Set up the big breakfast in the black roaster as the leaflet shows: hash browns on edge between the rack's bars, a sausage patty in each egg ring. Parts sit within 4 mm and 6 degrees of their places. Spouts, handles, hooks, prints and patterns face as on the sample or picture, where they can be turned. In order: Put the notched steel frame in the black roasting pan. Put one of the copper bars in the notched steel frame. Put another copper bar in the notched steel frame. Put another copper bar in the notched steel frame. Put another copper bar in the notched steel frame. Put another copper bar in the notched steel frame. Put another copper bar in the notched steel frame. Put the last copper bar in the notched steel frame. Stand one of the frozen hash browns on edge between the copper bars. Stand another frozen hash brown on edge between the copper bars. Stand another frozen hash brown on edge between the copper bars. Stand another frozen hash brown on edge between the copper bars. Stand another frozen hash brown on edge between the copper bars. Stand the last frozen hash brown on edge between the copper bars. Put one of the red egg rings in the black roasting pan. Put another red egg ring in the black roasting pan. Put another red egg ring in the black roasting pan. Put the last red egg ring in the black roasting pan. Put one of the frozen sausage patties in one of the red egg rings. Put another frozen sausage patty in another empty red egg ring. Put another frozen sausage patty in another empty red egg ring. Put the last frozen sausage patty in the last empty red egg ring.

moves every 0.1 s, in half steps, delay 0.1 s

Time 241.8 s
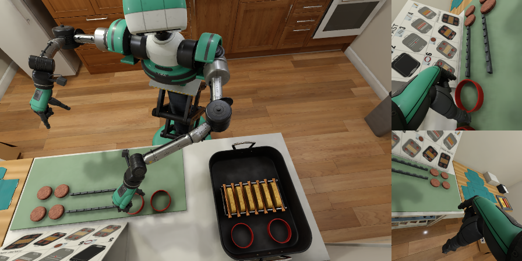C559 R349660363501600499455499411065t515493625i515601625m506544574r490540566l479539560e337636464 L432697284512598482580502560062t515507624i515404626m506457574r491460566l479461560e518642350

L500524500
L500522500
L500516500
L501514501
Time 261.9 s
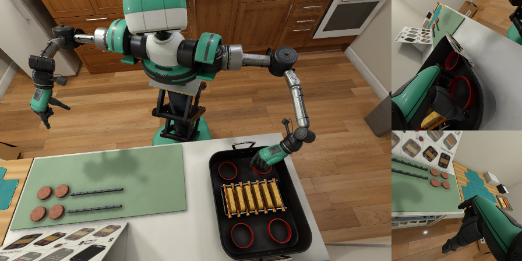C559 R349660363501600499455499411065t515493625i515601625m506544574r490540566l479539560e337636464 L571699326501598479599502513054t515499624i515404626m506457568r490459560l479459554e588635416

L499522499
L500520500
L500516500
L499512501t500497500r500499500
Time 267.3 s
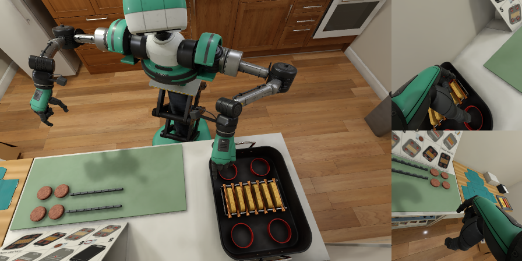C559 R349660363501600499455499411045t515505624i515587625m506544574r490540566l479539560e337636464 L517662313500600500512500599063t515507624i515400626m506457574r490459566l479461559e582635392

B500500503
B501502513
B503504528
B505506543
B506507555
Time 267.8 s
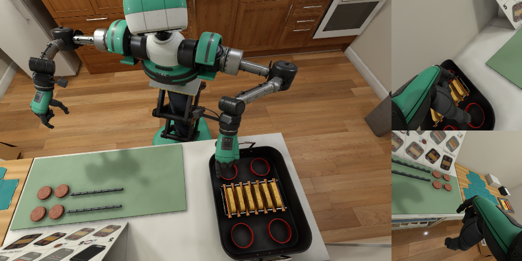C559 R352660358501600499458499409045t515505624i515587625m506544574r490540566l479539560e337636459 L521661314500600500508500600063t515507624i515400626m506457574r490459566l479461559e584635396

B507509566
B507511574
B508511578
B507511579
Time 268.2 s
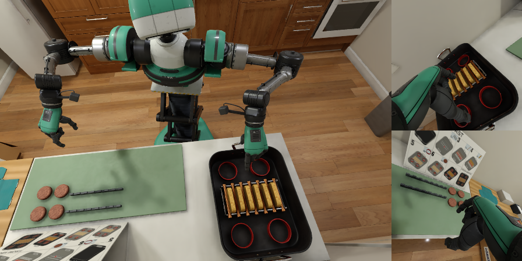C559 R373660336501600499474500403045t515505624i515587625m506544574r490540566l479539560e340636433 L547662322500600500491500600063t515507624i515400626m506457574r490459566l479461559e595635414

B508511578
B507510573
B507509565
B505507555
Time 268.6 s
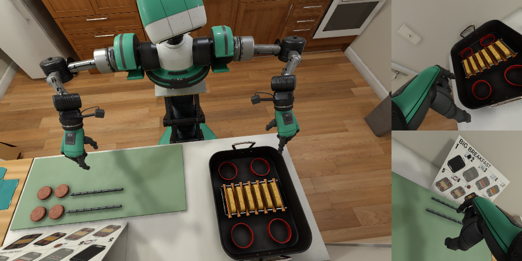C559 R403660315501600499496500400045t515505624i515587625m506544574r490540566l479539560e350636402 L577662339500600500469500595063t515507624i515400626m506457574r490459566l479461559e603635439

B504506542
B502504527
B501502512
hold
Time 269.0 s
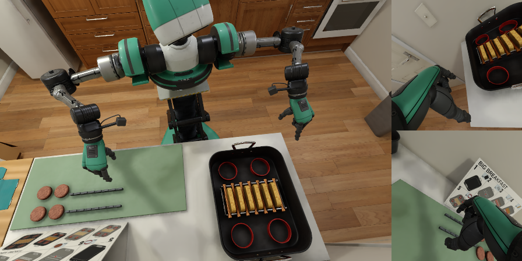C559 R423660306501600500508500400045t515505624i515587625m506544574r490540566l479539560e359636386 L592662351499600500458500591063t515507624i515400626m506457574r490459566l479461559e605635454

hold
hold
hold
hold
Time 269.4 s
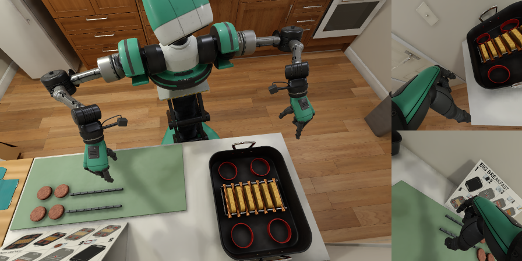C559 R423660306501600500509499400045t515505624i515587625m506544574r490540566l479539560e359636385 L592662352500600500457500590063t515507624i515400626m506457574r490459566l479461559e605635454

R487504499499498501500
R469512496499494501500
R442522494500490503500
R422530492499486504500
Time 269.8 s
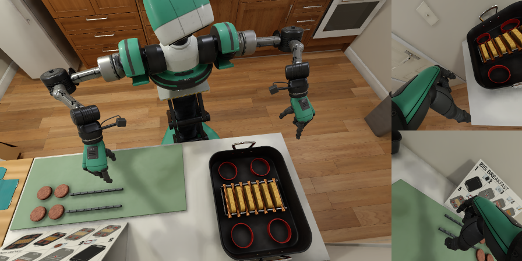C559 R421661305500600499511499401045t515505624i515587625m506544574r490540566l479539560e358635388 L592662352500600500457500590063t515507624i515400626m506457574r490459566l479461559e605635454

R404538490498484506500
R397540489496482507500
R392542487496482507500
R390542488498482506500
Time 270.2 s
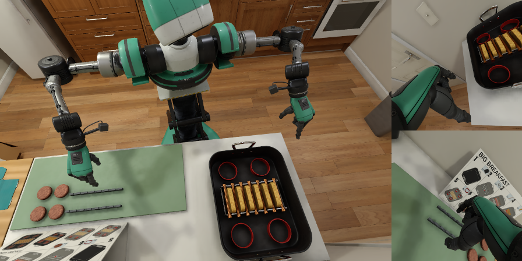C559 R403668303497600497521498402045t515505624i515587625m506544574r490540566l479539560e355629400 L592662352500600500457500590063t515507624i515400626m506457574r490459566l479461559e605635454

R390544488496482504500
R390542488495482506500
R390542488496480507500
R392542487496480507500
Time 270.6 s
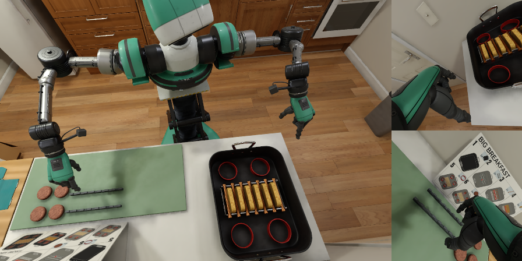C559 R381677300493600494533497406045t515505624i515587625m506544574r490540566l479539560e354625407 L592662352500600500457500590063t515507624i515400626m506457574r490459566l479461559e605635454

R392544487496480507500
R392544487496482507500
R392542487498480509500
R392542487498480509500
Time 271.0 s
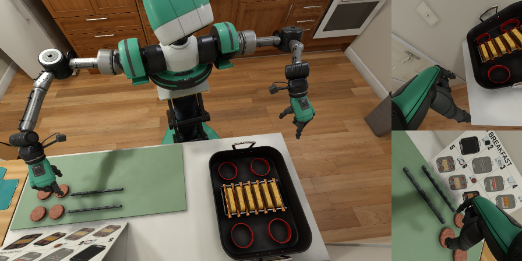C559 R359686297490599491546496411045t515505624i515587625m506544574r490540566l479539560e354628405 L592662352500600500457500590063t515507624i515400626m506457574r490459566l479461559e605635454

R399538488496482507500
R409536491496484507500
R432526493496488507500
R454518494498492506500
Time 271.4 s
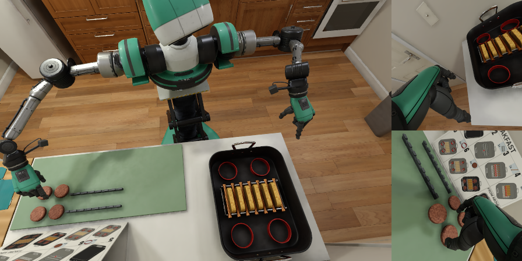C559 R338694294487598487557497418045t515505624i515587625m506544574r490540566l479539560e355634397 L592662352500600500457500590063t515507624i515400626m506457574r490459566l479461559e605635454

R477506499
R492502500
R500500500500500500500
R500500500
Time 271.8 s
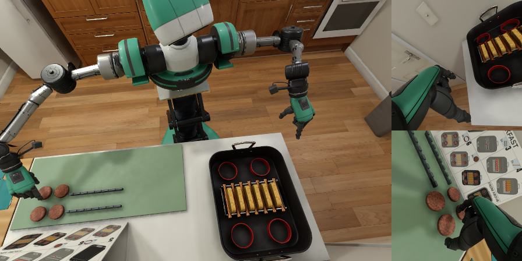C559 R332696293485598485560497420045t515505624i515587625m506544574r490540566l479539560e356636393 L592662352500600500457500590063t515507624i515400626m506457574r490459566l479461559e605635454

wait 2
R501504499
R500510497
R500518497
R499522499
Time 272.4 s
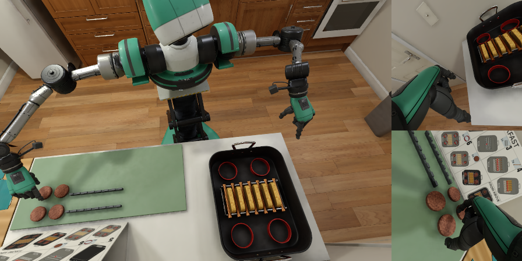C559 R332697293485598485560497420045t515505624i515587625m506544574r490540566l479539560e356636392 L592662352500600500457500590063t515507624i515400626m506457574r490459566l479461559e605635454

R500522500
R500520500
R501516501
R501514501
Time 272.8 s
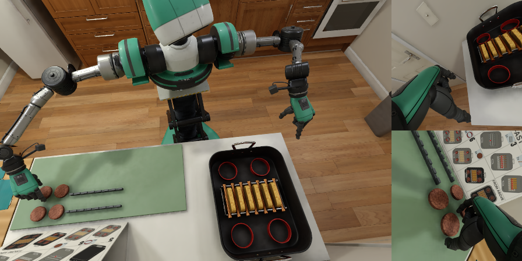C559 R332702293485598485560497420045t515505624i515587625m506544574r490540566l479539560e357637391 L592662352500600500457500590063t515507624i515400626m506457574r490459566l479461559e605635454

R500508500
hold
hold
Rt500504501i500498500
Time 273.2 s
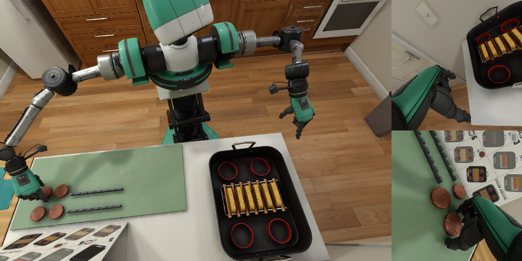C559 R332704293485598485560497420045t515505624i515587625m506544574r490540566l479539560e357638391 L592662352500600500457500590063t515507624i515400626m506457574r490459566l479461559e605635454

Rt500507501i500495500
Rt500505500
Ri500495500
Rt500503500i500495500
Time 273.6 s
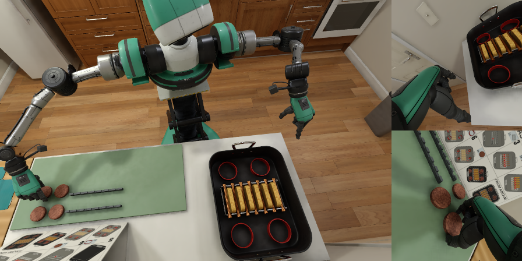C559 R332704293485598485560497420037t515511624i515582625m506544574r490540566l479539560e357638391 L592662352500600500457500590063t515507624i515400626m506457574r490459566l479461559e605635454

Ri500495500
Rt500502500i500498500r500500499
Rt500505500i500496500m500500497r500500497l500500498
hold
Ri500495500m500500497r500500497l501500497
Rm500500497r500500497
Rt501505499m500500497l501501498
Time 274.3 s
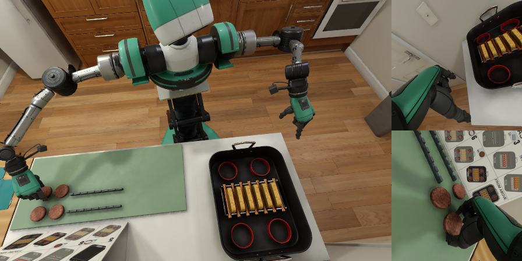C559 R332704293485598485560497420035t515512625i515581626m506544571r490540563l479539557e357638391 L592662352500600500457500590063t515507624i515400626m506457574r490459566l479461559e605635454

Ri501495499m500500497r500501498l500501498
hold
R500492500
R500478500
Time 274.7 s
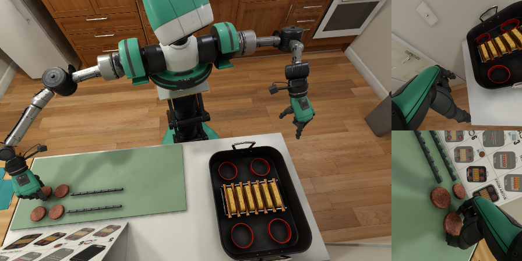C559 R332704293485598485560497420035t516512624i515580625m506544568r490541561l479540555e357638391 L592662352500600500457500590063t515507624i515400626m506457574r490459566l479461559e605635454

R507460501
R521448503500498500500
R546444506
R574448510500496500500
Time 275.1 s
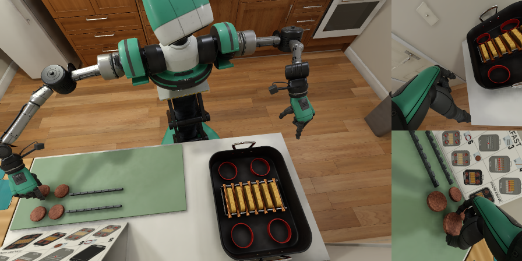C559 R333697293485598485560497420035t516512624i515580625m506544568r490541560l479540555e356636393 L592662352500600500457500590063t515507624i515400626m506457574r490459566l479461559e605635454

R598458513500494500500e489482546
R611466516500490500500e493482542
R616474514499486499500e495488530
R617484516501484499500
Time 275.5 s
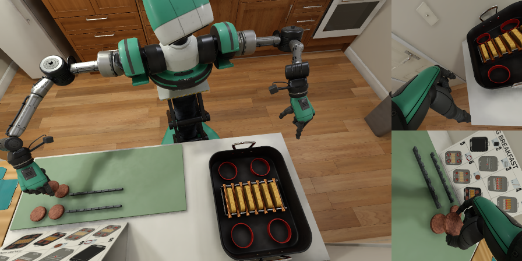C559 R351688295485598484563497422035t516512624i515580625m506544568r490541560l479540555e354631402 L592662352500600500457500590063t515507624i515400626m506457574r490459566l479461559e605634454

R618484514500482497500
R619488517501478499500
R617486516500478500500
R617486516500478500500
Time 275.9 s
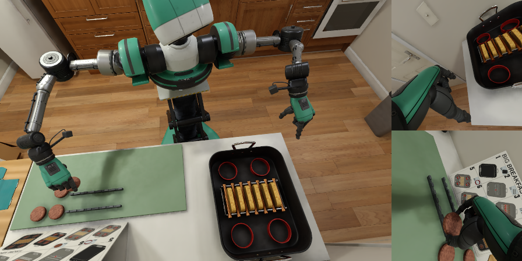C559 R375685299487598483572497431035t516512624i515580625m506544568r490541560l479540555e354629405 L592662352500600500457500590063t515507624i515400626m506457574r490459566l479461559e605634454

R617486516500478500500
R617486516501476499500
R617486516501476499500
R617486516500478497500t499505500r500501499
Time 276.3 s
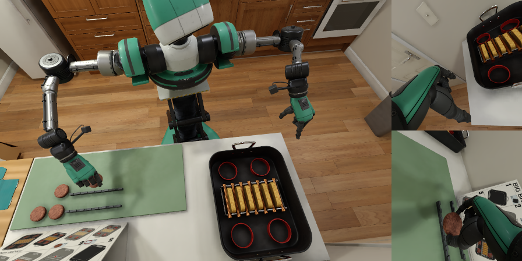C559 R399682302490598481582498443035t516512624i515580625m506544568r490541560l479540555e354630401 L592662352500600500457500590063t515507624i515400626m506457574r490459566l479461559e605634454

R617488516500478500500
R617486516500478500500
R616486514500478500500
R616486514500478497500
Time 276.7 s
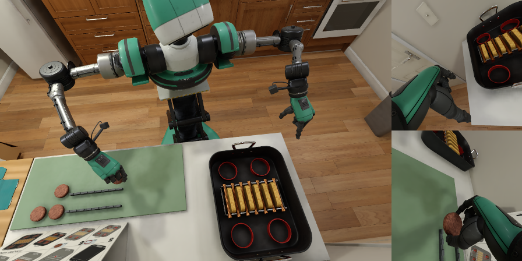C559 R422680305493598480590498457035t515512624i515580625m506544568r490542560l479540555e356634392 L592662352500600500457500590063t515507624i515400626m506457574r490459566l479461559e605634454

R616486514500478497500
R617486516499478499500
R617486516500478500500e545522425
R617486516500476500500e556522422
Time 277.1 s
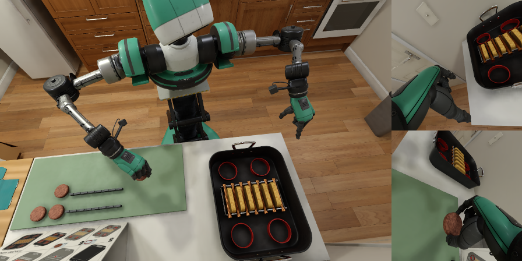C559 R446677308497598479596497471035t515512624i515580625m506544568r490542560l479540555e362640379 L592662352500600500457500590063t515507624i515400626m506457574r490459566l479461559e605634454

R616484514500476500500e563520423
R617486516499478499500e571520426
R616486514499478499500e575514430
R617486516499478499500e583510434
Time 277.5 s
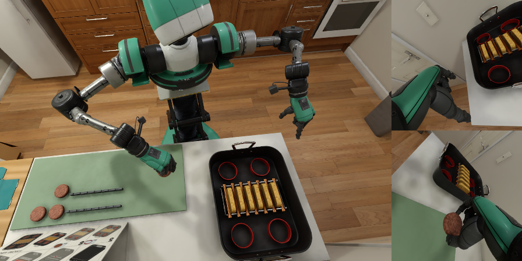C559 R470674311499598479599498487035t515512624i515580625m506544568r490542560l479540555e375644364 L592662352500600500457500590063t515507624i515400626m506457574r490459566l479461559e605635454

R616486514499478499500t501506500
R617486516500478500500
R616488514499478499500
R617490516499478499500
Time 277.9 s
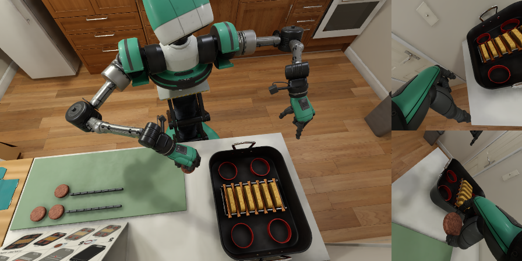C559 R494672315503598479600498502035t515512624i515581625m506544568r490542560l479540555e393646351 L592662352500600500457500590063t515507624i515400626m506457574r490459566l479461559e605634454

R616500514499478499500e599498467
R613514515500478500500e600498474
R603534514500478500500
R589554512500480497500
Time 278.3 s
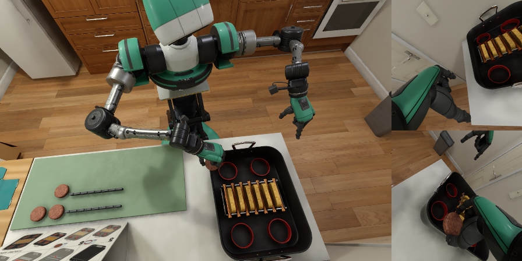C559 R517672318506598479598498518035t515512624i515581625m506544568r490542560l479540555e413646344 L592662352500600500457500590063t515507624i515400626m506457574r490459566l479461559e605635454

R567574509500480497500
R544586504499482499500
R524582503499484499500
R510564501499488499500
